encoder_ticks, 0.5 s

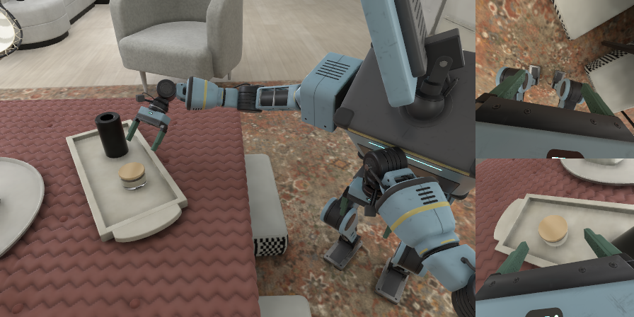R joints 29 64 46 63 97 -70 -58, 489 -764 143, 76 13 -64, 18 -98 1, 110. L joints 118 4 -84 131 82 -104 125, 307 -18 129, -6 0 -100, 0 -100 0, 110. Torso joints 59. Camera 954 91 781, -60 -52 -61, -65 76 0
2380,2782,2569,2768,3157,1249,1388,110,3392,2088,1096,3534,2977,865,3473,110,59

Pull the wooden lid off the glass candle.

2418,2754,2604,2780,3103,1207,1393,110,3399,2084,1105,3541,2985,857,3485,110,26
